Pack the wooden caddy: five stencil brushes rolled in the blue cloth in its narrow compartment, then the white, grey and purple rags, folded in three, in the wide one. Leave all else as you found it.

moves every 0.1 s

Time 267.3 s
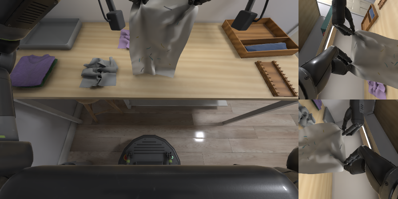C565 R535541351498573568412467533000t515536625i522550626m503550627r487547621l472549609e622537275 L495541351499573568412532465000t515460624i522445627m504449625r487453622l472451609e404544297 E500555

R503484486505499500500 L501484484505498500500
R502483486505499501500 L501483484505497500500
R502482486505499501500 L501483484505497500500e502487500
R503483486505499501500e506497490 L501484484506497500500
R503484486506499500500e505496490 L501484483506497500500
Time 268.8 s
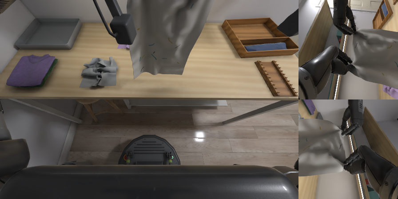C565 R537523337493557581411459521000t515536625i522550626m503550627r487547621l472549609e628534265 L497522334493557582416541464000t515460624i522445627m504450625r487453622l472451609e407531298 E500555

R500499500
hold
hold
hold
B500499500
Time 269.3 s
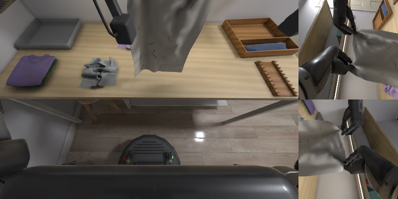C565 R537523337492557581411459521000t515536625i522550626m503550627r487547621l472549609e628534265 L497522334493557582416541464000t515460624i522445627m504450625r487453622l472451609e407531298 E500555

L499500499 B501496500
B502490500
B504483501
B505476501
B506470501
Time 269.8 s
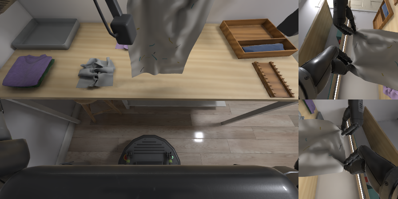C565 R538522337493557582411459521000t515536625i522550626m503550627r487547621l472549609e629534265 L497522334493557582416541465000t515460624i522445627m504449625r487453622l472451609e408531298 E500555

B507465501
B509460501
B510454501
B511449501
B512445501
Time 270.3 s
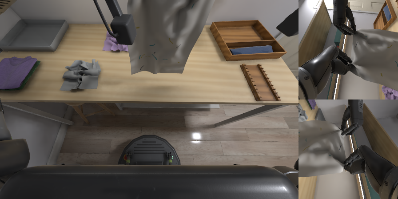C565 R537523337493558581411459521000t515536625i522550626m503550627r487547621l472549609e629534265 L497523334493557582416541464000t515460624i522445627m504449625r487453622l472451609e408531298 E500555

B513441501
B513437502
B514434502
B514432502
B515430501
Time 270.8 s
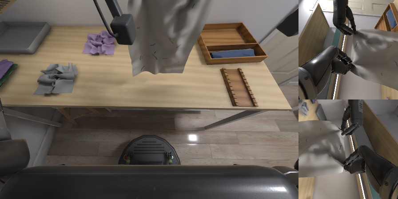C565 R537523337493557581411459521000t515536625i522550626m503550627r487547621l472549609e628534265 L497522334493557582416541464000t515460624i522445627m504449625r487453622l472451609e408531298 E500555

B515429501
B516428502
B516427502
B515428502
B515428502
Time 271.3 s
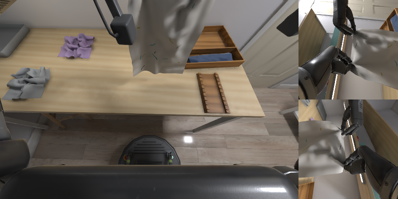C565 R537523337493558581411459521000t515536625i522550626m503550627r487547621l472549609e632534266 L497523334493557582416541464000t515460624i522445627m504449625r487453622l472451609e411531298 E500555

B515430502
B515432501
B514436501
B513438502
B512442502
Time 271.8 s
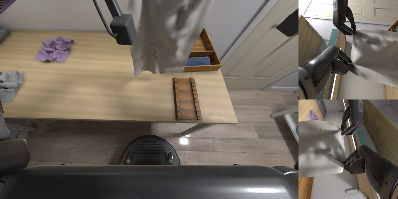C565 R537523337492558581411459521000t515536625i522550626m503550627r487547621l472549609e628534265 L497523334493557582416541464000t515460624i522445627m504449625r487453622l472451609e407531297 E500555

B511445501
B511450501
B510456501
B508461501
B507467501
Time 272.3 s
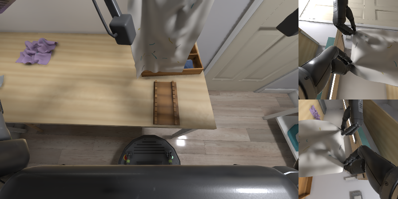C565 R537523337492557581411458521000t515536625i522550626m503550627r487547621l472549609e629534266 L497522334493557582416541464000t515460624i522445627m504449625r487453622l472451609e408531298 E500555

B506472501
B505479500
B503484500
B502491500
hold
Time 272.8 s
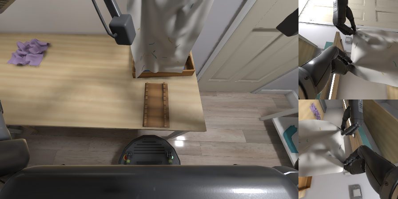C565 R537523337492557581411459521000t515536625i522550626m503550627r487547621l472549609e627534265 L497522334493557582416541464000t515460624i522445627m504449625r487453622l472451609e406531297 E500555

hold
hold
hold
hold
hold
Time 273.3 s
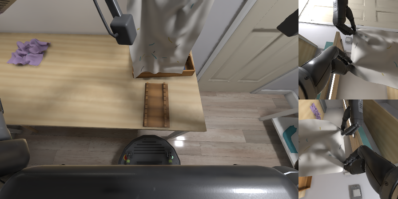C565 R537523337493557581411459521000t515536625i522550626m503550627r487547621l472549609e628534265 L497522334493557582416541464000t515460624i522445627m504449625r487453622l472451609e407531298 E500555

hold
hold
R499499499 L499499499
L499499499500500500500
hold
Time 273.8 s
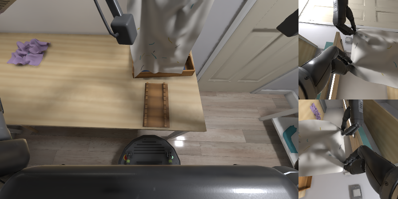C565 R537523337493557581411459521000t515536625i522550626m503550627r487547621l472549609e628534265 L498522334493557582416541464000t515460624i522446627m504449625r487453622l472451609e408531298 E500555

E500497
E497480
E493453
E489430
E488427
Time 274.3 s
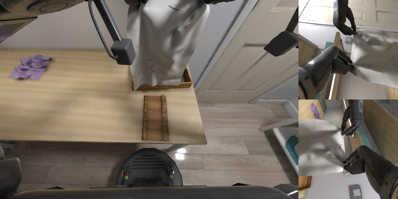C557 R535525336491557581411459519000t515536625i522550626m503550627r487547621l472549609e628537266 L495525332492557582417541463000t515460624i522446627m504449625r487453622l472451609e406534294 E499547

E491446
hold
hold
hold
hold
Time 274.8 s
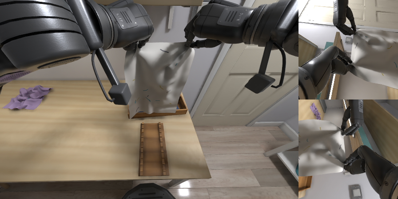C546 R532529334488557581410459516000t515536625i522550626m503550627r487547621l472549609e626540268 L492528329489557581418541460000t515460624i522446627m504449625r487453622l472451609e404537289 E497536

hold
hold
hold
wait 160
R503503502 L502504502
R507508506501501500500 L506508506501501500500
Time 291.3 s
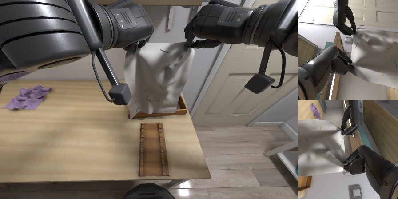C546 R532529334488557581410459516000t515536625i522550626m503550627r487547621l472549609e627540268 L492528329489557581418541460000t515460624i522446627m504449625r487453622l472451609e404537289 E497536

R511512509502502500500 L509512509
R512512509 L510513510502501500500
R511512509502501500500 L509513511502501500500
R509512510502502500500 L507513511
R506514511 L504513512501501500500
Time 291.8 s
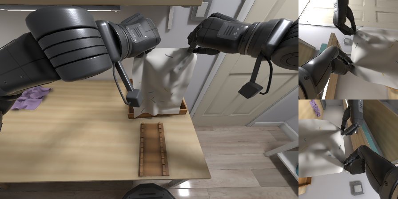C546 R537535339490555583411458517000t515536625i522550626m503550627r487547621l472549609e629545264 L497535335491555583417542463000t515460624i522445627m504450625r487453622l472451609e407542291 E497536

R504513512 L502514512501501501500
R502513513 L500514513
R501512513501500500500 L499513513501500500500
R499513514 L498513514
R498513515 L497513515501500500500
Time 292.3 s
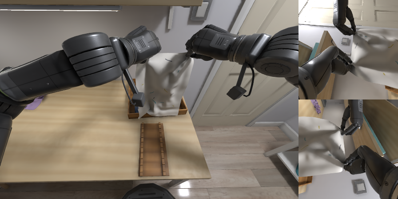C546 R538542346490554584411457517000t515536625i522550626m503550627r487547621l472549609e629548265 L499542341491554584417542464000t515460624i522446627m504450625r487453622l472451609e407548292 E497536

R498511516501500499500 L496511516
R498510516 L496510516
R498507516 L496508516
R498506517 L496507517e498504499
R498504518 L496505518
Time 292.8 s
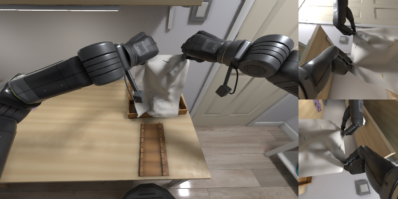C546 R537546354490553584411458517000t515536625i522550626m503550627r487547621l472549609e627550269 L498547349491554584417542464000t515460624i522445627m504450625r487453622l472451609e406552292 E497536

R497502519 L496502519
R497500520e493497511 L496501520
R498500520 L496500520
R498499520 L496500520501500500500
R498500520 L496500519
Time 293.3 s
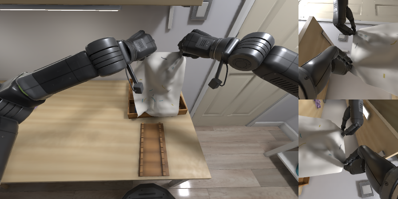C546 R536547363490553584411458517000t515536625i522550626m503550627r487547621l472549609e623549274 L497547359491553584417542464000t515460624i522446627m504449625r487453622l472451609e407553292 E497536

R497500520 L496500520
R497500520 L496500520
R497499520 L496500520
R498500520 L496500520
R498500519 L496500520
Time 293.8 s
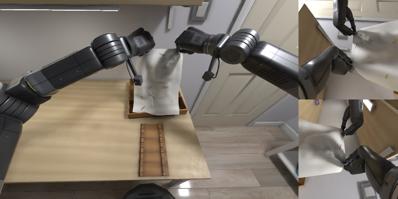C546 R535548373490553584411458517000t515536625i522550626m503550627r487547621l472549609e619548280 L496547369491553584417542465000t515460624i522446627m504450625r487453622l472451609e409554293 E497536

R498500519 L496501519e504497502
R498499517 L496500517
R498499514 L496499514
R499499508501501500500 L497499508
R499499503
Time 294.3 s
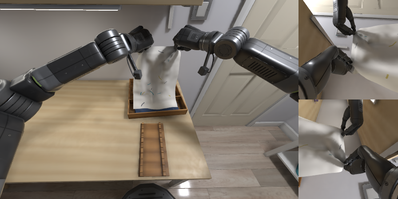C546 R534548381490553584411458517000t515536625i522550626m503550627r487547621l472549609e615548284 L495548376491553584417542465000t515460624i522446627m504450625r487453622l472451609e411553294 E497536

hold
hold
hold
hold
hold
hold
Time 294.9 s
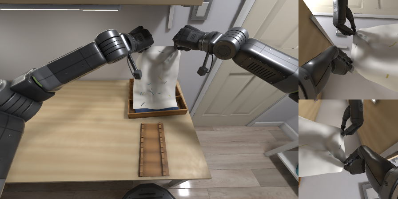C546 R534548381491553584411458517000t515536625i522550626m503550627r487547621l472549609e615548284 L495548376491553584417543465000t515460624i522446627m504450625r487453622l472451609e411553294 E497536

hold
hold
hold
hold
hold
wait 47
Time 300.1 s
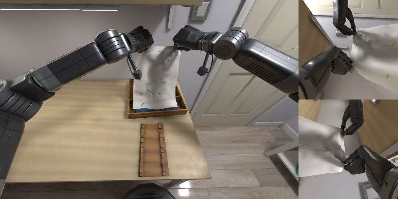C546 R534548381491553584411458517000t515536625i522550626m503550627r487547621l472549609e615548284 L495548376491553584417543465000t515460624i522446627m504450625r487453622l472451609e411553294 E497536

hold
hold
hold
hold
hold
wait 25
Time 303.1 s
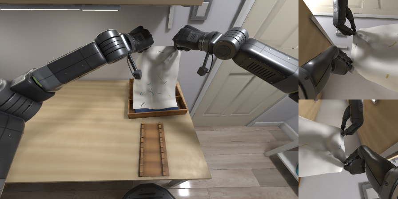C546 R534548381491553584411458517000t515536625i522550626m503550627r487547621l472549609e615548284 L495548376491553584417543465000t515460624i522446627m504450625r487453622l472451609e411553294 E497536

hold
hold
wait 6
R500499505 L498499505
R500499511e493495506 L498499511
R499499516 L498500516
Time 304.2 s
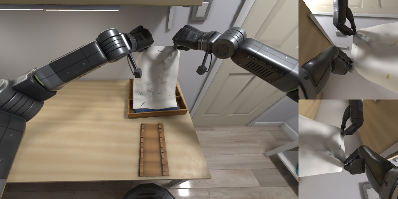C546 R534548383491553584411458517000t515536625i522550626m503550627r487547621l472549609e614548285 L495548378491553584417543465000t515460624i522446627m504450625r487453622l472451609e411553294 E497536

R499499517 L497500517
R499499517500500500500 L497500517
R499499516 L497499516
R499499516 L498499516
R498499516 L497499516
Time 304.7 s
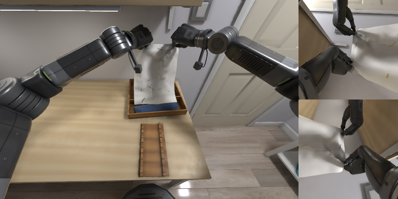C546 R534548392490553584411458517000t515536625i522550626m503550627r487547621l472549609e609547289 L494549388491553584417542465000t515460624i522446627m504450625r487453622l472451609e415552296 E497536

R499499517 L497499517
R499499516 L497499517
R499500516 L497499517
R499499516 L497500516
R499499514 L498500514
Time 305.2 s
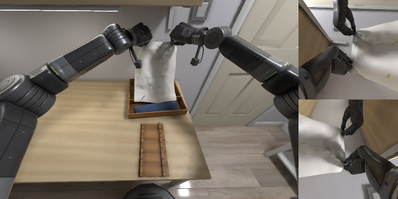C546 R533549400491553584411458517000t515536625i522550626m503550627r487547621l472549609e603549294 L494549395491553584417542465000t515460624i522446627m504450625r487453622l472451609e419551297 E497536

R499499511 L497500511
R499498506 L498498506
L498498502
hold
hold
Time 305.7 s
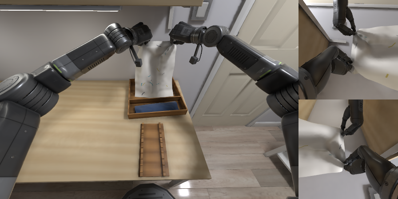C546 R533549403491553584411458517000t515536625i522550626m503550627r487547621l472549609e600550296 L494549398491553584417542465000t515460624i522446627m504450625r487453622l472451609e422551298 E497536

hold
hold
hold
hold
hold
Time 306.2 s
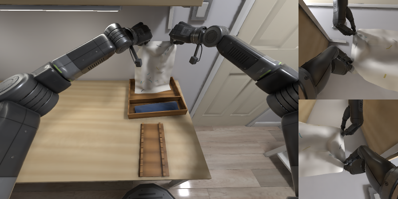C546 R533549403491553584411458517000t515536625i522550626m503550627r487547621l472549609e600550295 L494549398491553584417542465000t515460624i522446627m504450625r487453622l472451609e422551298 E497536

hold
hold
hold
hold
hold
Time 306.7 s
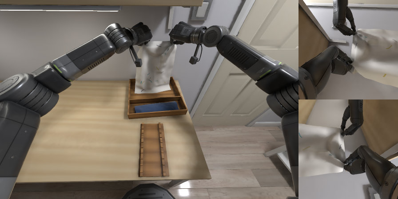C546 R533549403491553584411458517000t515536625i522550626m503550627r487547621l472549609e600550295 L494549399491553584417542465000t515460624i522446627m504450625r487453622l472451609e422551298 E497536

hold
hold
hold
hold
hold
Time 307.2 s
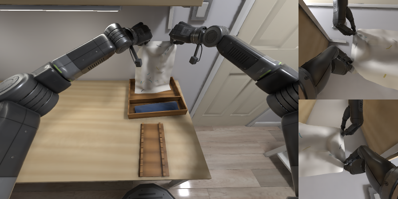C546 R533549403491553584411458517000t515536625i522550626m503550627r487547621l472549609e600550295 L494549399491553584417542465000t515460624i522446627m504450625r487453622l472451609e422551298 E497536

hold
hold
hold
hold
hold
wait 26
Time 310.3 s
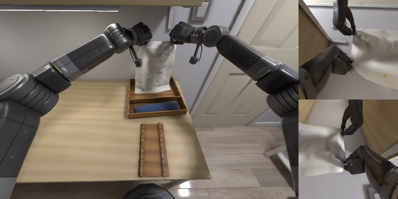C546 R533549403491553584411458517000t515536625i522550626m503550627r487547621l472549609e600550295 L494549399491553584417542465000t515460624i522446627m504450625r487453622l472451609e422551298 E497536

R500495495502500500500 L498495495502499500500
R500491492504500500500 L499491492504500500500
R501488490505500501500 L499489490505500501500
R501487489506500501500e509495494 L499488490506500501500
R501488489506500501500e509494494 L499489490506499501500
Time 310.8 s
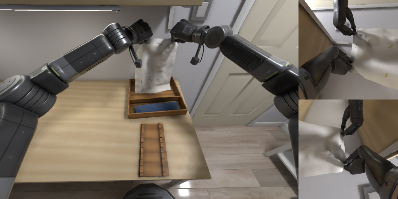C546 R534544400490547588411456514000t515536625i522550626m503550627r487547621l472549609e603549293 L494544395491547588416544468000t515460624i522446627m504450625r487453622l472451609e420551297 E497536

R501488489506501500500e509495493 L499489490506500500500
R500489489506501500500 L500489489505500500500
R500489488506500500500 L499490488505500501500
R501492486 L500492487504499501500
R501493486502500501500 L500494487
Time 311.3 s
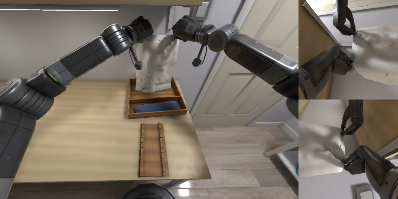C546 R534540395490540591412454510000t515536625i522550626m503550627r487547621l472549609e608547290 L494540390490539591416546471000t515460624i522446627m504450625r487453622l472451609e417553296 E497536

R501495485 L500495486501500500500e494499498
R501496485501500500500 L499497485501500500500e493499497
R501497484 L499497485
R501497484501500500500 L500497485
R501498484 L500498485
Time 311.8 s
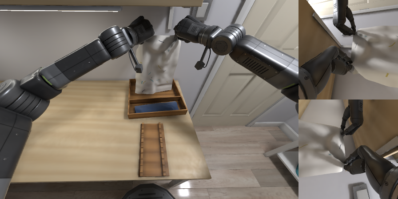C546 R535539388490538592412454509000t515536625i522550626m503550627r487547621l472549609e612548287 L495539384490538592416546472000t515460624i522445627m504450625r487453622l472451609e414554296 E497536

R501498485 L500499485501500500500
R501497486 L500498486
R501498487501500500500 L499498488
R500499491 L499498492
hold
